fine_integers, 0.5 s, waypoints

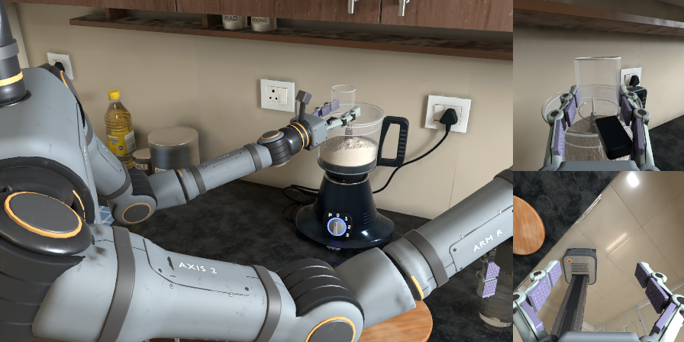R 637 -219 292, 0 0 -100, 0 -100 0, 106. L 712 435 367, 92 36 15, 36 -93 -1, 55. Camera 148 -611 801, 27 85 -45, 95 -32 -3
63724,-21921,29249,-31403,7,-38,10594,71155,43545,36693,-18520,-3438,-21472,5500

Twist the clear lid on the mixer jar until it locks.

63724,-21918,29129,-31400,8,-34,10600,71533,43576,35027,-18967,-3048,-21765,4562
